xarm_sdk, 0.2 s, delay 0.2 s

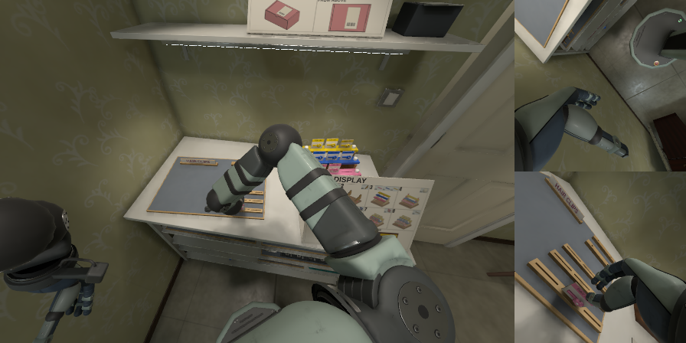R 527 -132 101, 11 -6 -99, 86 -49 12, 14, tips 13 26 104, 20 52 106, 5 53 105, -8 34 55. L 265 250 337, -71 44 -55, -62 0 79, 81, tips 13 10 103, 18 -89 104, 3 -90 105, -11 -90 102. Base. Head -26 47. Camera 126 -33 719, 61 -30 -73, -43 -90 0
right.set_servo_cartesian([527.3, -132.2, 100.6, 172.8, -0.1, 60.5])
right.set_gripper_position(150)
right.move_thumb(13.0, 25.7, 104.1)
right.move_index(20.2, 52.3, 105.5)
right.move_middle(4.9, 52.7, 105.1)
right.move_ring(-8.2, 33.5, 55.0)
left.set_servo_cartesian([264.7, 250.3, 337.0, 125.1, 16.0, -111.2])
left.set_gripper_position(850)
left.move_thumb(12.6, 10.3, 103.3)
left.move_index(17.7, -89.0, 104.3)
left.move_middle(3.4, -89.5, 105.3)
left.move_ring(-10.6, -90.1, 102.1)
base.move(0.0, 0.0, 0.0)
head.move(-25.7, 47.1)

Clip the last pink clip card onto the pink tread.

right.set_servo_cartesian([528.2, -134.0, 99.7, 172.9, -0.1, 60.5])
right.set_gripper_position(154)
right.move_thumb(13.0, 25.5, 104.1)
right.move_index(20.2, 52.4, 105.5)
right.move_middle(4.9, 52.6, 105.0)
right.move_ring(-8.2, 33.6, 54.7)
left.set_servo_cartesian([265.3, 249.9, 336.9, 125.0, 16.1, -111.2])
